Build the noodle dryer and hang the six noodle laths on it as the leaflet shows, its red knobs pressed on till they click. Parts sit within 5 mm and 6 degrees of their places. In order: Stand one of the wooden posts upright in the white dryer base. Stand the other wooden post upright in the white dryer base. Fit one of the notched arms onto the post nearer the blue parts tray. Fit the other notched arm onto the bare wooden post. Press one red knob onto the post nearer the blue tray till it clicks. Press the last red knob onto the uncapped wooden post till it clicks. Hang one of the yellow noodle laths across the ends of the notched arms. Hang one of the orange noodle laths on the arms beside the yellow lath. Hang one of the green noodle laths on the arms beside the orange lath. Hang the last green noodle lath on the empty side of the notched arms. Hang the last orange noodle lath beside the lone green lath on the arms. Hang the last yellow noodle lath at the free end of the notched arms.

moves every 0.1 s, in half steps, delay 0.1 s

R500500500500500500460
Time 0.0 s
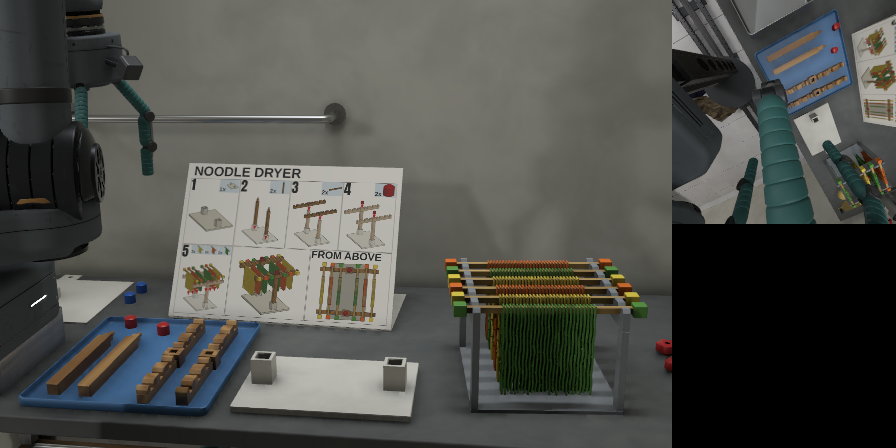C516 R419565533503600503490497599128e421476474

R500504503500500500460
R500512507500498500460
R498526516500496500460
R495542526500496500460
R494558538499494502460
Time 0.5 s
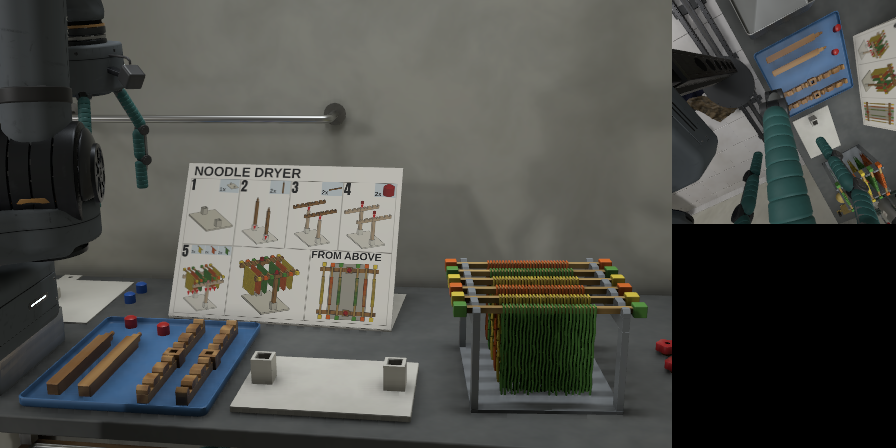C516 R419569535503600503488498599103e421476477

R492570547499492502460
R491580551500492500460
R491584551500492500465
R492584554502492501500
R492584554502492501500
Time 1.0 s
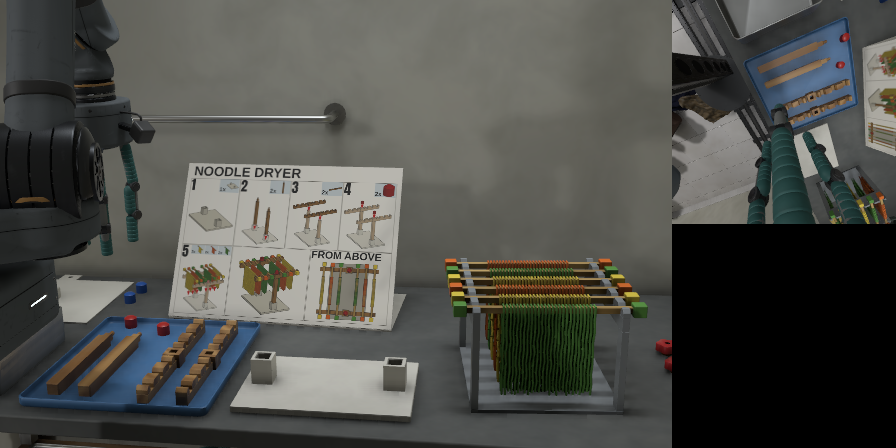C516 R417590548502600500481500598058e419482497

R492584554502492501500
R490584556502492501500
R490584556503492500500
R489584554503492500500
R490582553502492501500
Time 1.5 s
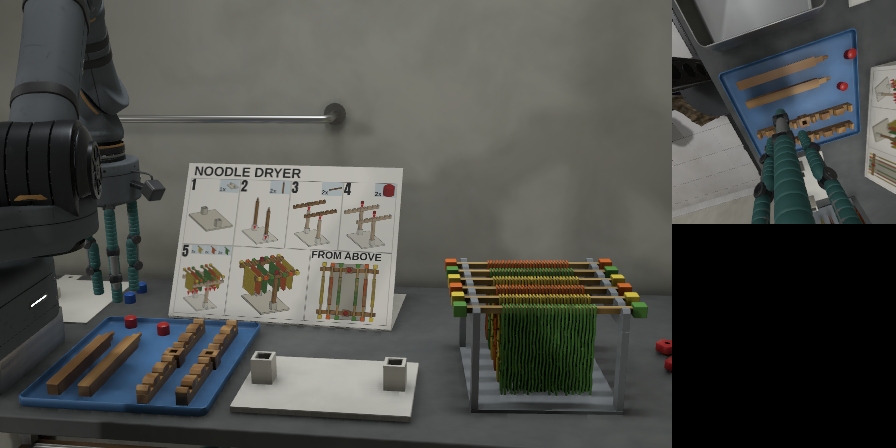C516 R414613563501600500474501596045e416497520

R493580552502492501500
R494572548502492501500
R492560540
R493542530503496500500
R495526519
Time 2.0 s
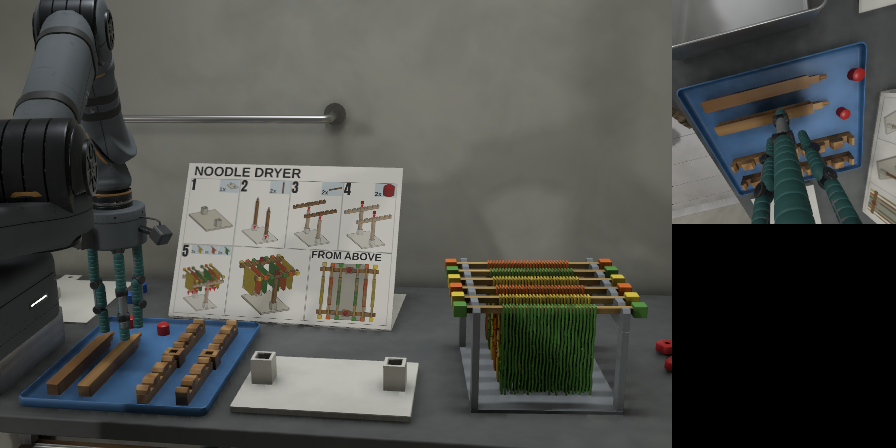C516 R412633575500600499468501595045e414514536

R500512510
hold
hold
R499500502
hold
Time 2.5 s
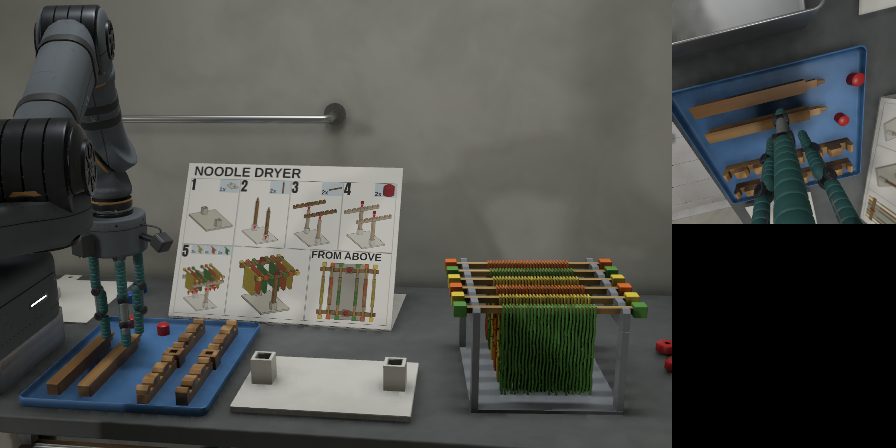C516 R412635577500600500467500594045e413518538

R500506500
R500512500
R499522502
R498532503500498500500
R499532502
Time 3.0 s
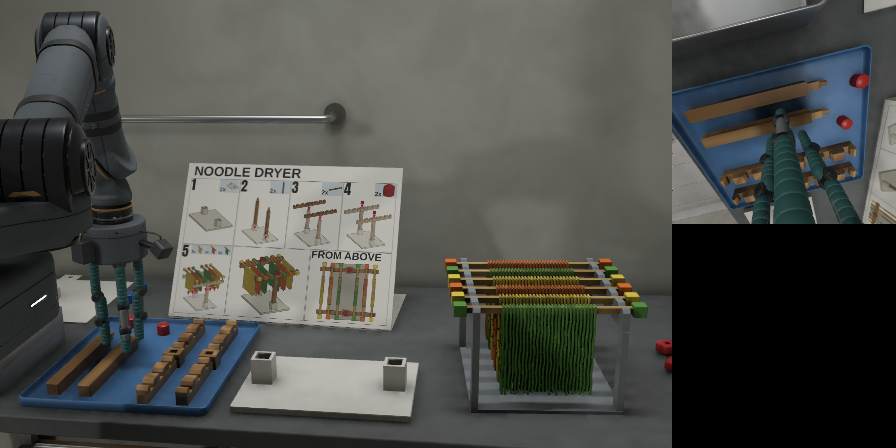C516 R411639578500600500467500594045e413520539

R500524500500500500460
R498514499502500501460
R498506499502500501460
R500502500500500500462
hold
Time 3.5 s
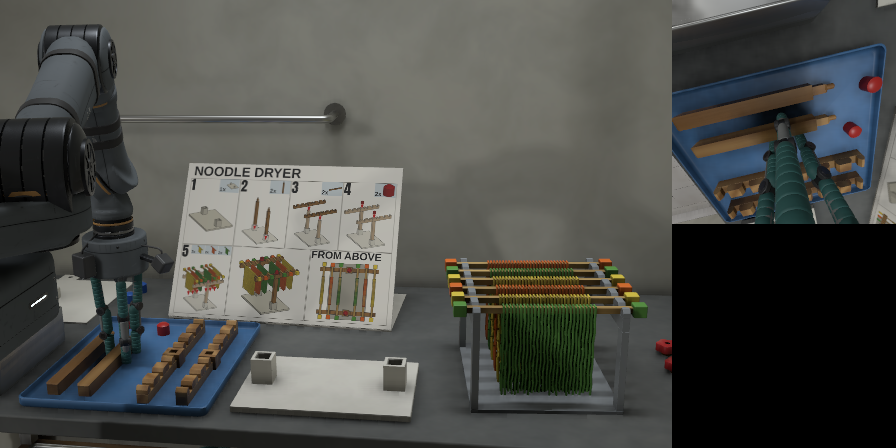C516 R411644578500600500466500594031e413524541

hold
hold
hold
R500490500
R500476500501500498500
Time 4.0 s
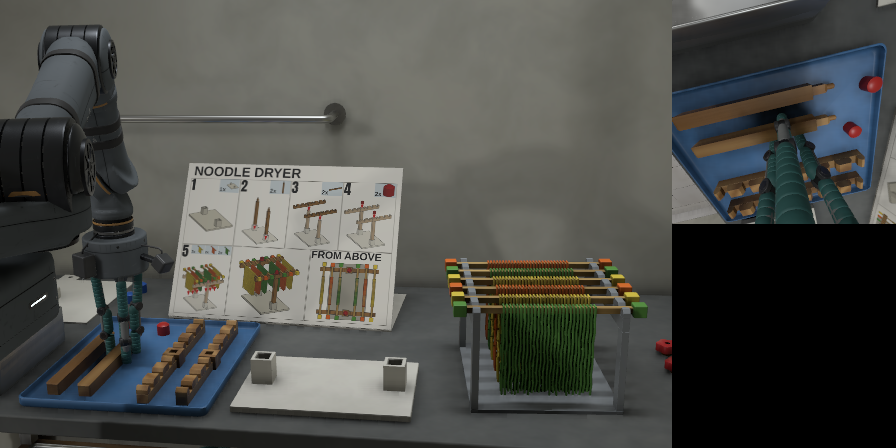C516 R411644578500600500466500594030e413524541

R506456499505506494500
R515436497507512488500
R529418492511516483500
R541408486514518478500
R551410483515520474500
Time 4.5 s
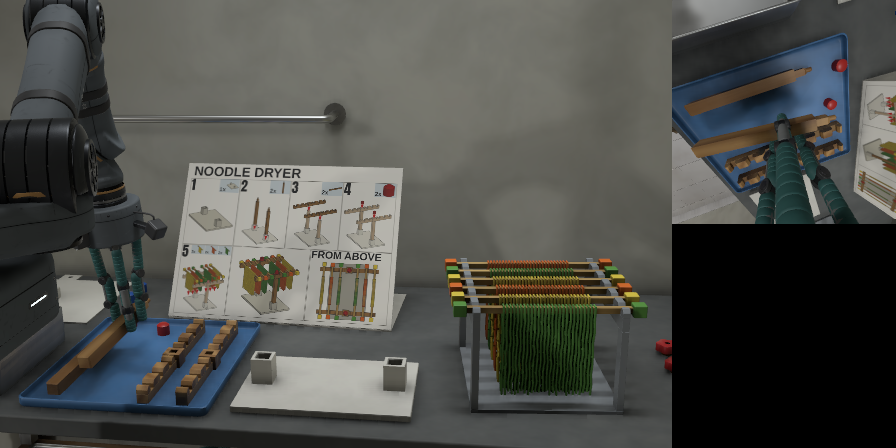C516 R416627577511599508475495597030e412512534

R557418481515522474500
R563428480515524474500
R566438480515524474500
R570448478518522473500
R574456476518522473500
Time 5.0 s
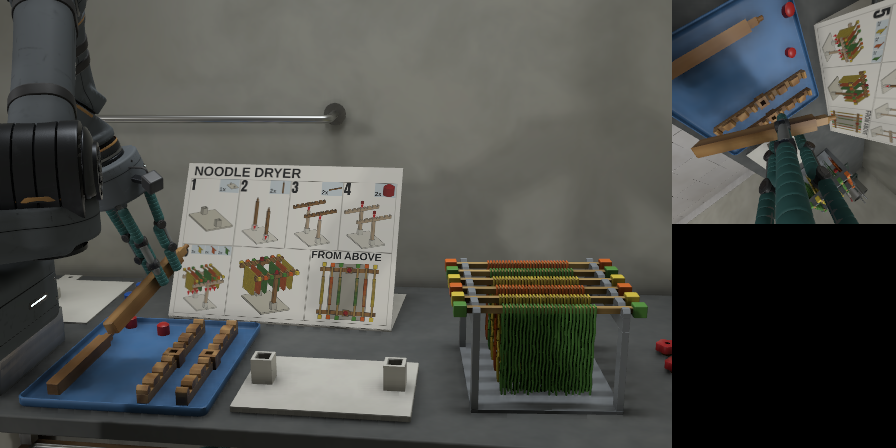C516 R432606571537591518493483598030e412498518

R575464474516522472500
R578470474516524472500
R578476474518524473500
R579478472517522475500
R579480472517522475500
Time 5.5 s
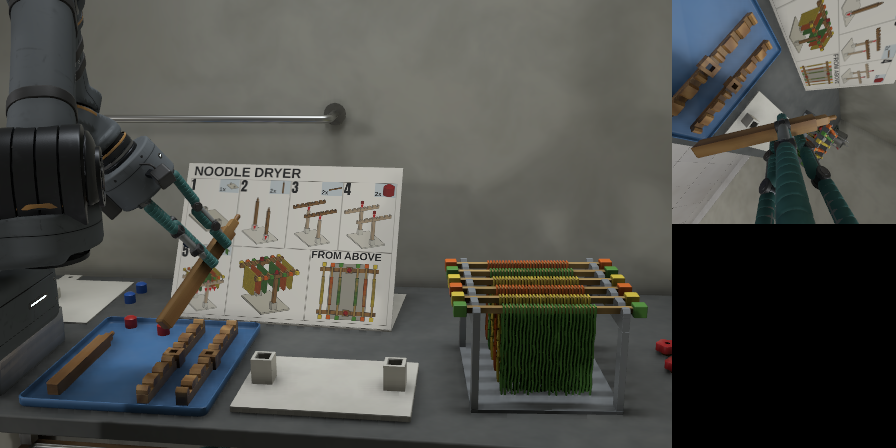C516 R451598565560577522506468595030e414498510

R580482471518522473500
R580482471516522472500
R577482471516522472500
R577482471518522473500
R577482471518522473500
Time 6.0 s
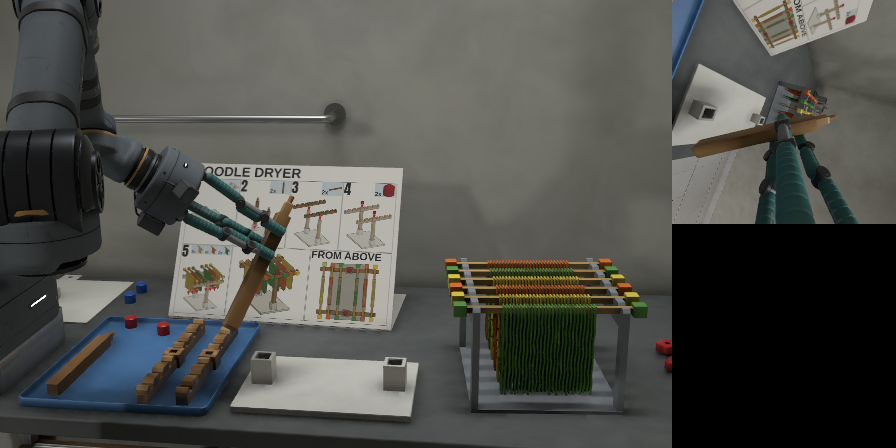C516 R473592557581556518515451586030e418503509

R577484471517522475500
R575488471517522475500
R575490471518522473500
R571492473518522473500
R569498472518522473500
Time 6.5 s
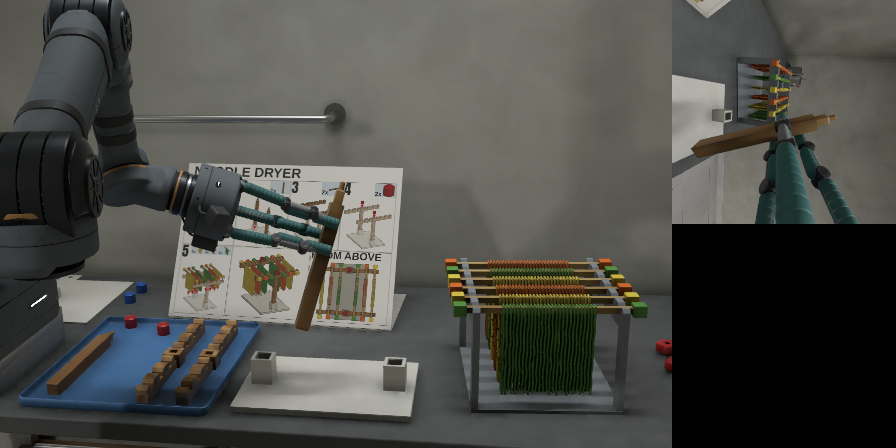C516 R496588548595530506518431570030e424514514

R563506473517522475500
R558516477517520475500e536578522
R553524480517520475500e536588522
R545530481514518478500
R534532486511514483500
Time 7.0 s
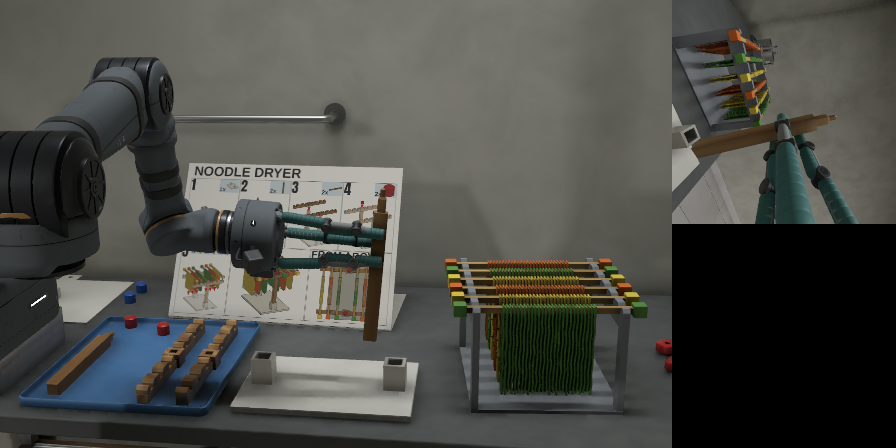C516 R513592541599507488513417554030e434534521

R523526490507508488500
R513518493505504494500
R505508496502502497500
hold
hold
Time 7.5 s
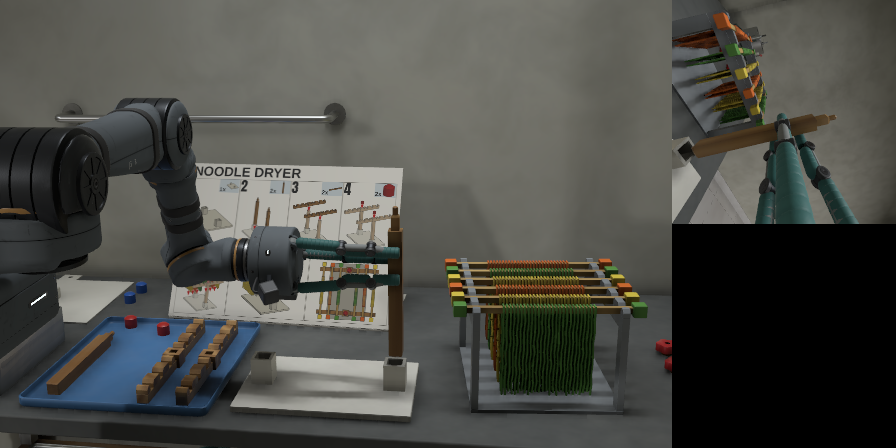C516 R518597539598499481509413549030e439547524

hold
R499508502
R498516503502498501500
R498518503
R499520502
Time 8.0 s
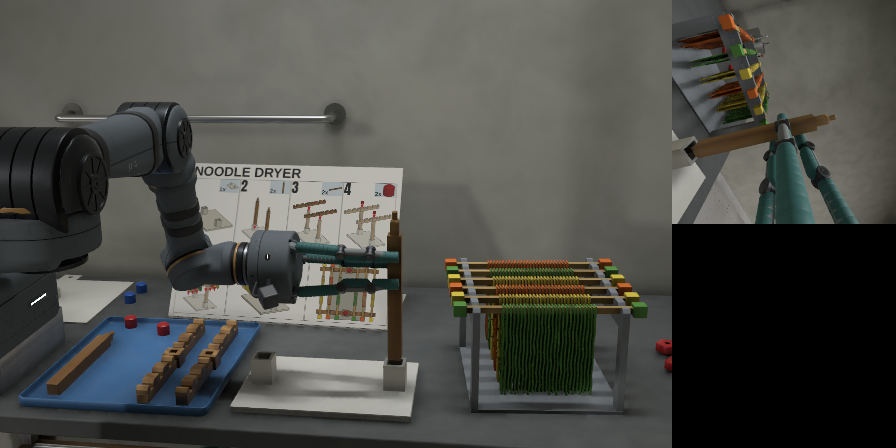C516 R517599539598500482508413549030e439548524

R502522501
R500526500
R500532500
R500534500
R500530500
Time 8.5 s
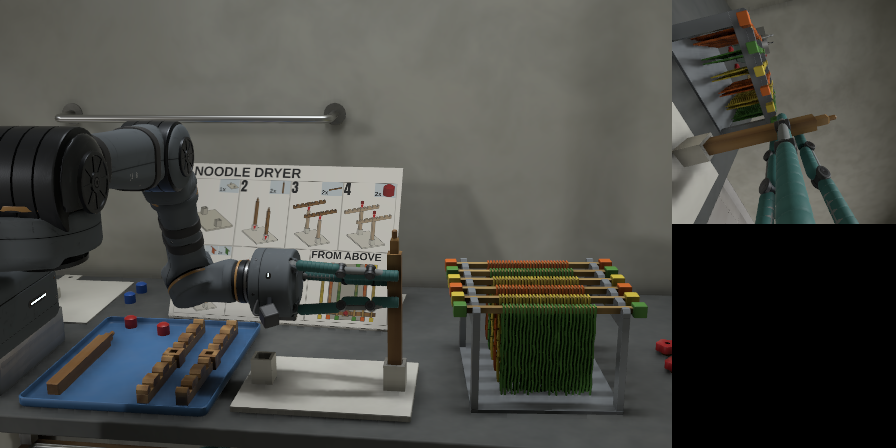C516 R517606540598500482508413549030e439554525

R500522500
R500512500
hold
hold
R500502500499500502512
